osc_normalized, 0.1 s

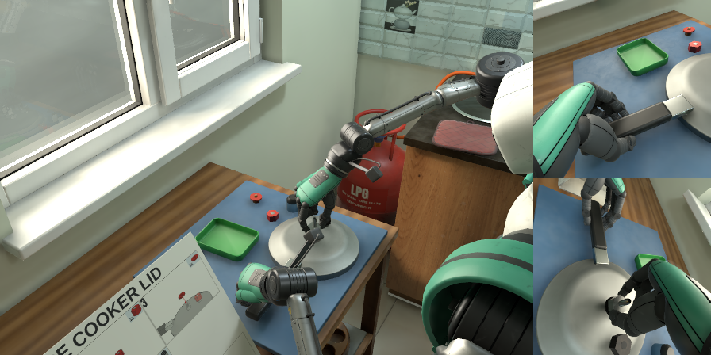R 502 -47 81, 0 -1 -100, 45 89 -1, 10, tips 16 30 124, 15 65 125, 7 44 64, -9 41 57, -21 40 52. L 477 145 45, 9 -40 -91, -99 -12 -4, 26, tips 15 -25 124, 21 -66 125, 4 -66 125, -12 -66 122, -28 -65 109. Base. Camera -2 690 819, 54 -62 -56, -76 -64 -3

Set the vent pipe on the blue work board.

[0.001, 0.000, 0.006, 0.003, 0.003, 0.262, 1.00, 0.000, 0.000, 0.000, 0.000, 0.000, 0.000, 0.000, 0.006, -0.003, -0.006, 0.004, -0.004, 0.000, 0.000, 0.000, 0.000, 0.000, 0.000, 0.000, 0.000, 0.000, 0.77, 0.000, 0.000, 0.000, 0.000, 0.000, 0.000, 0.000, 0.000, 0.000, 0.000, 0.000, 0.000, 0.000, 0.000, 0.000, 0.000, 0.000, 0.000]
